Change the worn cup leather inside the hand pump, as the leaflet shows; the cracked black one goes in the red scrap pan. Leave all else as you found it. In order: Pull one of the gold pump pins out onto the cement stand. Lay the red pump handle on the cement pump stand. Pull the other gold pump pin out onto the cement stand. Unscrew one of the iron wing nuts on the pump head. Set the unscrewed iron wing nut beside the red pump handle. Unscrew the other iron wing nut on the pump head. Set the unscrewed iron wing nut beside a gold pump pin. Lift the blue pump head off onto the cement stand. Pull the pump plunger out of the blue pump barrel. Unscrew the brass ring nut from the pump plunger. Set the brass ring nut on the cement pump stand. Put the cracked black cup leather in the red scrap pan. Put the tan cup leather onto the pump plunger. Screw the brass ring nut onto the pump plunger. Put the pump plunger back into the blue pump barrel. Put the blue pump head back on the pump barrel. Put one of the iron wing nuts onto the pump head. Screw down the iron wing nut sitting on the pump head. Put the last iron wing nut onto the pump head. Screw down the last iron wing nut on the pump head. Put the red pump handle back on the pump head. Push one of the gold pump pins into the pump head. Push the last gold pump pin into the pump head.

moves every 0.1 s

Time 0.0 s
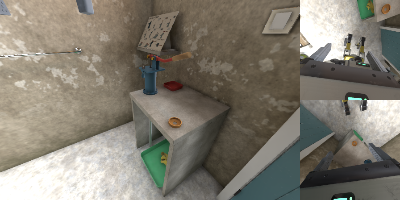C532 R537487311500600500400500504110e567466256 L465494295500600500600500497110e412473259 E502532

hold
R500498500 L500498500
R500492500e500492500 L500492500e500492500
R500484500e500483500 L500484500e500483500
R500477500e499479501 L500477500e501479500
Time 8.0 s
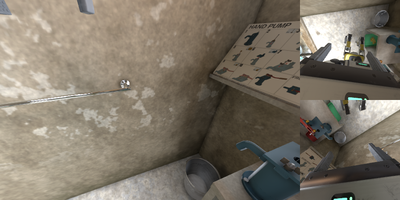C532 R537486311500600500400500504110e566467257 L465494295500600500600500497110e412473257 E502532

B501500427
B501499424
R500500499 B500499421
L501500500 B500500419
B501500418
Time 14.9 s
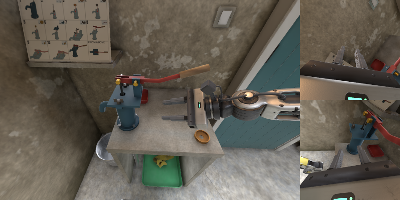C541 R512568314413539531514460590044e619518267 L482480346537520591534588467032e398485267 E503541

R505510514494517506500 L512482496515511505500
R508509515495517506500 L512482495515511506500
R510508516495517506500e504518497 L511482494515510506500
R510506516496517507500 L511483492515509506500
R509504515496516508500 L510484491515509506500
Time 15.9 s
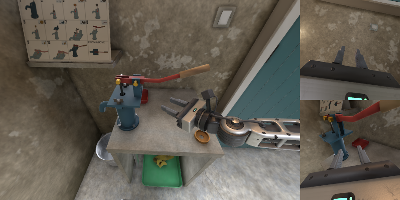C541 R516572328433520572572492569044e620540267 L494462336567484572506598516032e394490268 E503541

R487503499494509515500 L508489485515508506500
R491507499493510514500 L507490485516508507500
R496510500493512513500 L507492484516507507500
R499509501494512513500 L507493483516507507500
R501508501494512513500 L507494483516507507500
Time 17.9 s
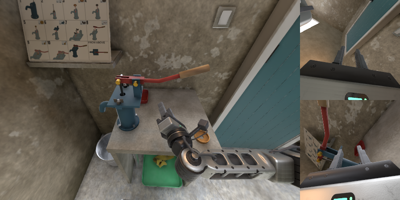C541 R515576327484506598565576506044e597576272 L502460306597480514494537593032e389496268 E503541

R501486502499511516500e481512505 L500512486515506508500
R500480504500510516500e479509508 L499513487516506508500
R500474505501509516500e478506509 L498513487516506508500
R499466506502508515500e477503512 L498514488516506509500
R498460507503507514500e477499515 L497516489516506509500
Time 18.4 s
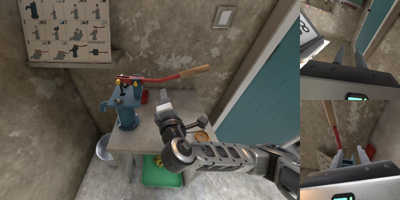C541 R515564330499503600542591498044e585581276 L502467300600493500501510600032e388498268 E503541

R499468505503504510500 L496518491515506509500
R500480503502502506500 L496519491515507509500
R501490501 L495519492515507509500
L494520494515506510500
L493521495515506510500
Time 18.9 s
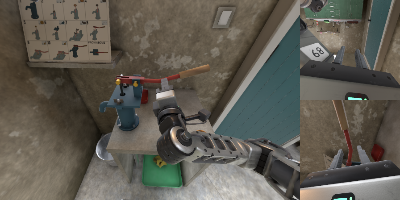C541 R515554331503501600532595499044e580580280 L499479295598514488515479597032e387499268 E503541

L492522496514507510500
L490523498514507510500
L489523500514507510500
L489523500514507511500
L488524501514507512500
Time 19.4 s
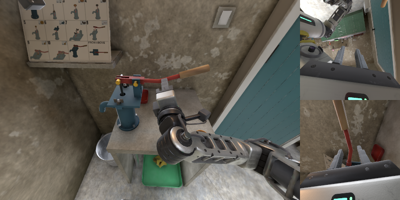C541 R515554331503500600532595499044e580580280 L494490294592535482532460586032e387500268 E503541

L487524503513507512500
L486524505512508512500
L485525506512508512500e502497500
L484525507512508512500
L482523508512508513500
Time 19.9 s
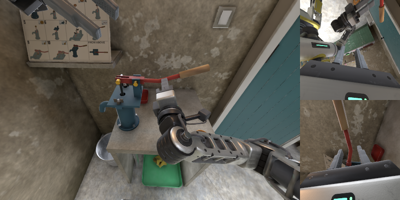C541 R515554331503500600532595499044e580580280 L484505297577561481556451567032e388499269 E503541

L482524510511508513500
L482524511511508513500
L481523512510509514500
L480522514509509514500
L481523516509509514500e506494504
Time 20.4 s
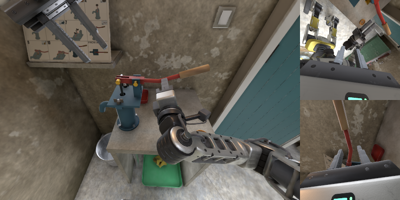C541 R515553331503500600532595499044e580580280 L475517303557580484576456548032e390499271 E503541

L482523517508509515500
L483521518508509515500
L486522520507510515500
L488523522507510515500
L492524524507510514500
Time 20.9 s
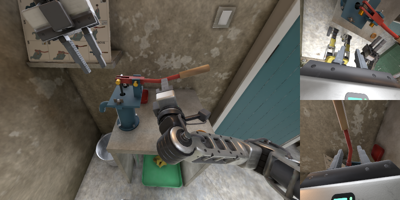C541 R515554331503500600532595499044e580580280 L466531315527596489594477525032e395496277 E503541

L496525526507511513500
L502527527507512513500
L507528527507512512500e525496519
L508524523506510510500
L508518517504508507500
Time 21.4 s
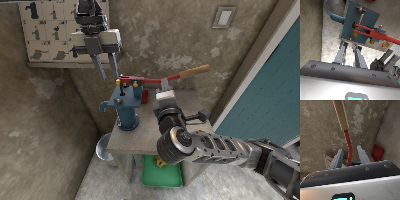C541 R515554331503500600532595499044e580580280 L468545329504600497600496503032e407495287 E503541

L506513512503506504500
L505510508502504503500
L503505504502502502500
hold
hold
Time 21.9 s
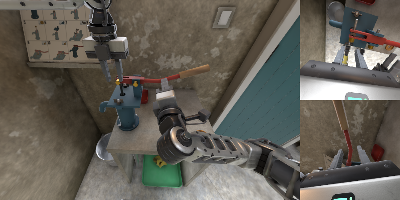C541 R515554331503500600532595499044e580580280 L469548332499600500600501497032e411496290 E503541

hold
hold
R500500508 L500508506
R500499516500501500500 L500516511
R500499520 L500517512499501500500
R500499520 L500513510
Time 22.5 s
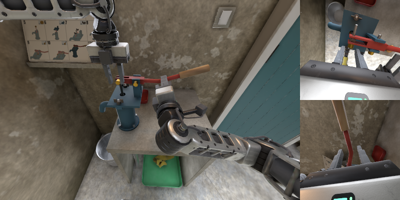C541 R515553337504500600532595498044e580579281 L469554335499600500600501497032e412499292 E503541

R501499518500501501500 L500507506
R501500516 L500503502
R500499509
R500500503
hold
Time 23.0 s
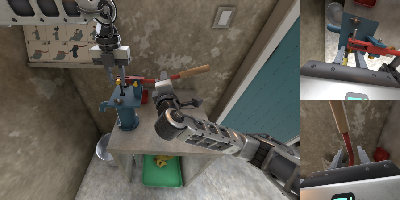C541 R515553344505500600532595498044e580577282 L469556337499600500600500496032e413500293 E503541

L500500500500500499468
hold
hold
hold
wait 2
R500500500500500500460
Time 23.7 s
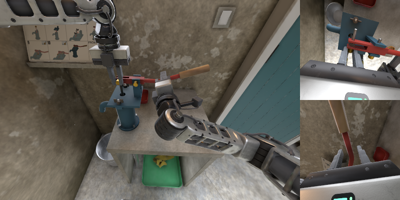C541 R515553344505500600532595498044e580577282 L469556337500600500600500496016e412500293 E503541

R500500500500500500460
R500500500500500500460
R500499500501500500485
hold
R500500500500500500500
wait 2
L499500488
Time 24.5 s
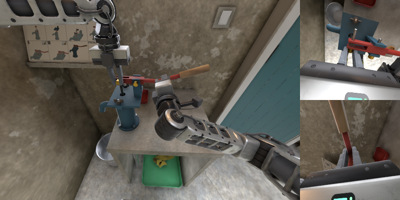C541 R515553344505500600532595498015e580577282 L469556337500600500600500496016e412500293 E503541

L499500476
L499500471e489494489
L499501470
L497508467498500501500
L495517465495500501500
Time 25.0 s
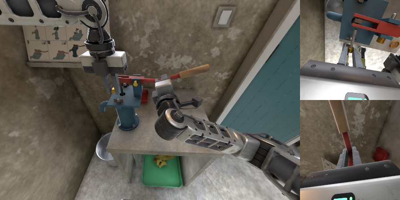C541 R515553344505500600532595498015e580577282 L469557322500600499600500496016e406498288 E503541

L495526465494500500500
L495534468494500500500e488511498
L496541477495500500500e493513502
L497545486e498517507
L499548494499500500500e501519510
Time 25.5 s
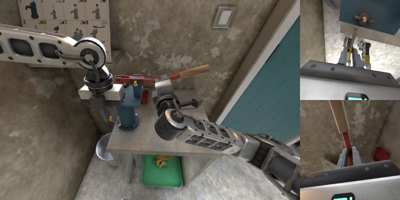C541 R515553344505500600532595498015e580577282 L466577307499599490600500496016e401505288 E503541

L500549498e503519511
L500549500e506521512
L500548501e507522512
L500548501e508523512
L500547500e508523511
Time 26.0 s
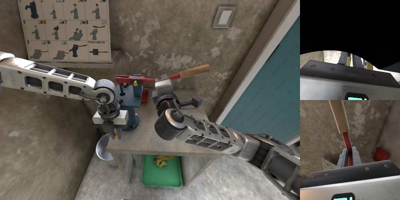C541 R515553344505500600532595498015e580577282 L466604307499599489600500496016e405517295 E503541

L500541500e508521509
L500534500
L500525500e501518503
L500516500e498520500
L500508500
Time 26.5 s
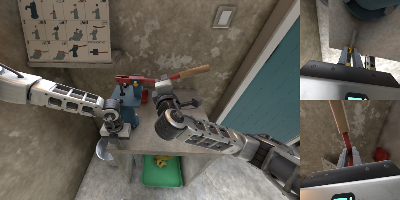C541 R515553344505500600532595498015e580577282 L466621307499599490600500496016e407529298 E503541

hold
hold
R500499500
hold
hold
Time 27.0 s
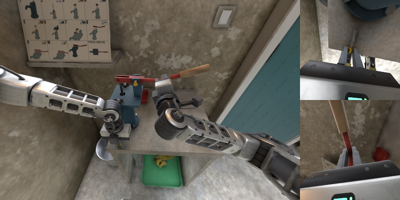C541 R515553344505500600532595498015e580577282 L466622307499599490600500496016e407529298 E503541

L500500500500500500516
hold
hold
hold
hold
hold
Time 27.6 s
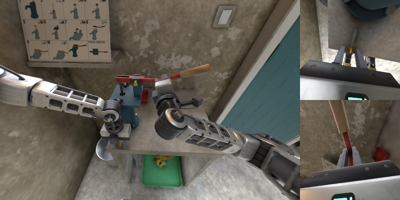C541 R515553344505500600532595498015e580577282 L466622307499599490600500496032e407529298 E503541

L500488500
L500474500
L500461500
L500453500
L500450499
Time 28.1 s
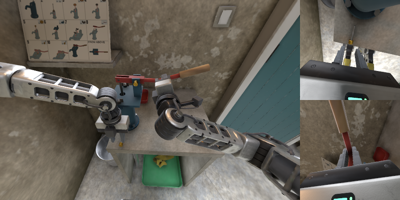C541 R515553344505500600532595498015e580577282 L466606307500600490600500496032e403521295 E503541

L500449499e494474490
L500449500e494474489
L500449501e495477489
L503450503500500498500e497480490
L507451507500499496500
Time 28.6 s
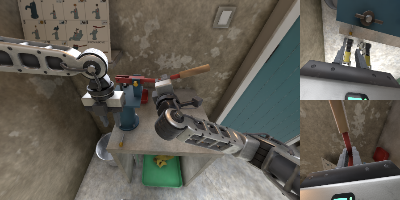C541 R515553344505500600532595498015e580577282 L467577307501600490600499496032e400508288 E503541

L514455514501499493500
L521459521502500489500
L527465527504500486500
L530471531504499484500e509497505
L530480535504499485500
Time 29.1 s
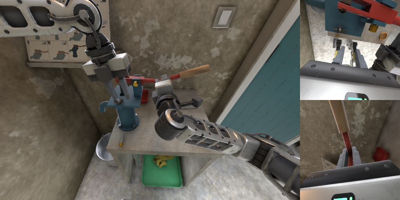C541 R515553344505500600532595498015e580577282 L479556320523597495597477497032e402504289 E503541

L527489537504499488500
L518501532502499493500
L509509524
L503508513
L501503504
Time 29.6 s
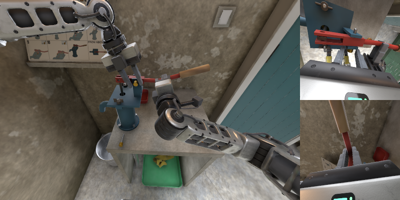C541 R515553344505500600532595498015e580577282 L487555334534594498594466497032e409507295 E503541

hold
hold
L499500500500500499468
hold
L500500499500500500500
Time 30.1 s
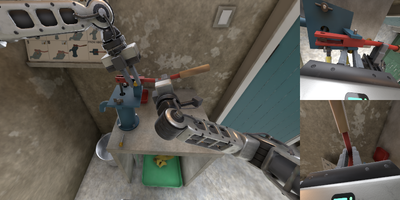C541 R515553344505500600532595498015e580577282 L487555335535594499594465497017e409508295 E503541

hold
hold
hold
L499500488
L499500477
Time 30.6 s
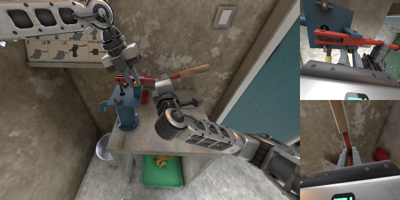C541 R515553344505500600532595498015e580577282 L487555332534594499594466497016e408507294 E503541

L499500472e488494490
L498501471500500501500
L494506471498501506500
L489512473496501511500
L486516475496501515500
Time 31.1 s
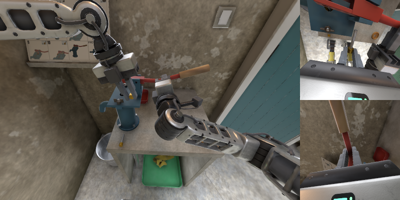C541 R515553344505500600532595498015e580577282 L484558317526596496596474497016e404505290 E503541

L485521476496501517500
L486531478496501516500e512496506
L488541482496501513500
L492548489498500508500
L497552495499500503500
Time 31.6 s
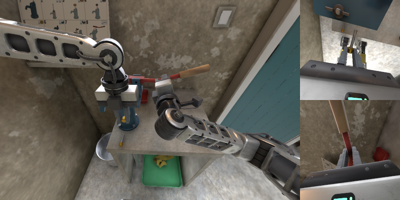C541 R515553344505500600532595498015e580577282 L478578307500599490600499497016e410506294 E503541

L499553499500500501500e507522512
L500553500e507521511
L500553500e509525511
L500552500e508527510
L500547500e508525508
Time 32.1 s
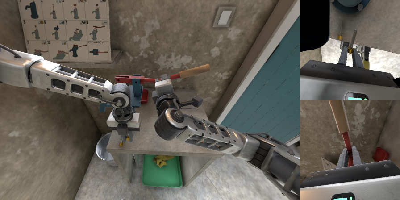C541 R515553344505500600532595498015e580577282 L477608306499599489600500497016e414520301 E503541

L500540500
L500529500
L500518500
L500509500
hold
